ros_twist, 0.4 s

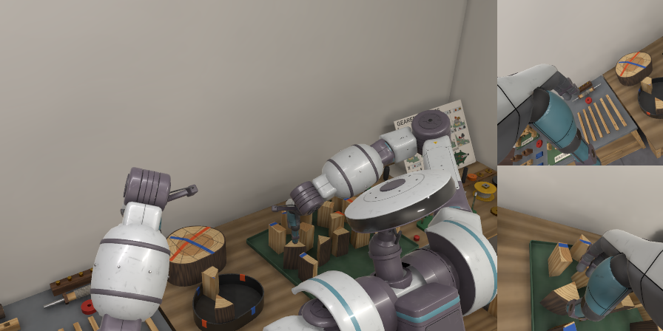R 646 -118 164, 2 -1 -100, 87 -49 2, 58, tips 22 18 153, 30 97 154, 6 97 154. L 433 477 515, 0 0 -100, -100 0 0, 119, tips 21 14 152, 30 -130 154, 6 -130 154. Base. Camera -606 812 1368, 73 -44 -52, -52 -85 -1

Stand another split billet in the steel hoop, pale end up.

right_twist: {linear: {x: 0.001, y: -0.003, z: -0.052}, angular: {x: 0.00, y: 0.00, z: 0.00}}
right_gripper: {position: 0.058}
right_thumb: {thumb_x: 0.000, thumb_y: 0.000, thumb_z: 0.000}
right_index: {index_x: 0.000, index_y: 0.000, index_z: 0.000}
right_middle: {middle_x: 0.000, middle_y: 0.000, middle_z: 0.000}
left_twist: {linear: {x: 0.000, y: 0.000, z: 0.000}, angular: {x: 0.00, y: 0.00, z: 0.00}}
left_gripper: {position: 0.119}
left_thumb: {thumb_x: 0.000, thumb_y: 0.000, thumb_z: 0.000}
left_index: {index_x: 0.000, index_y: 0.000, index_z: 0.000}
left_middle: {middle_x: 0.000, middle_y: 0.000, middle_z: 0.000}
cmd_vel: {linear: {x: 0.000, y: 0.000}, angular: {z: 0.000}}
